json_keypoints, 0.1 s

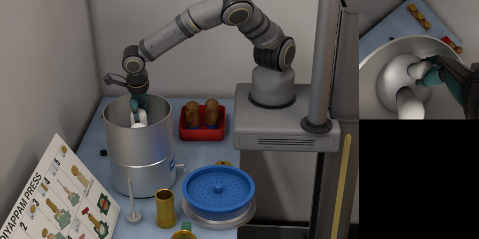R 467 155 935, 10 47 -88, -15 -86 -48, 50, tips 4 36 103, 23 97 101, 5 99 104. Base. Camera 142 1476 1780, 12 -84 -53, -99 -11 -5
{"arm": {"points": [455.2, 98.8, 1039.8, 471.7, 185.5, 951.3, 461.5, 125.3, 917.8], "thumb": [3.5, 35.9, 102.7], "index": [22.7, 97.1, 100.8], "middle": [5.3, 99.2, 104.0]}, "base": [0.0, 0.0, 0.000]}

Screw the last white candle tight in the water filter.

{"arm": {"points": [454.0, 98.2, 1039.2, 470.9, 179.7, 948.5, 461.5, 133.0, 921.4], "thumb": [11.5, 53.2, 96.5], "index": [17.3, 89.3, 103.8], "middle": [3.3, 81.6, 107.4]}, "base": [-0.1, 0.1, 0.000]}
